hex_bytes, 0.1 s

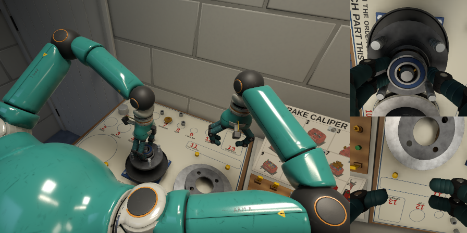R 198 495 415, -1 100 -1, -98 0 18, 47, tips 0 -33 129, 12 31 130, -12 31 130. L -82 575 448, -1 100 0, 42 0 91, 43, tips 0 30 145, 12 -30 146, -12 -30 146. Base. Camera 710, 3 67 74, 100 -5 0

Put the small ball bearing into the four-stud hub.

800800800800800800A0680080080080080080080080080080080280B800800800C77800800800800800800800800800800800800
